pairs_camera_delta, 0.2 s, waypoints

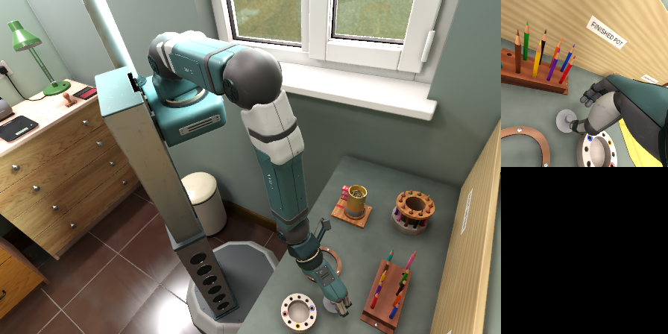R 216 332 744, 26 65 72, 46 57 -68, 42, tips 15 18 124, 21 75 125, 4 75 125. Base. Camera 850, -13 -71 -69

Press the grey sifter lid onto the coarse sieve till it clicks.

position x=+0 y=+2 z=+1 rotation rx=+0.0 ry=+0.0 rz=-0.1 grip=-6 thumb thumb_x=+0 thumb_y=+6 thumb_z=+0 index index_x=+0 index_y=-4 index_z=+0 middle middle_x=+0 middle_y=-5 middle_z=+0 | base forward=+0 left=+0 turn_left=+0.0
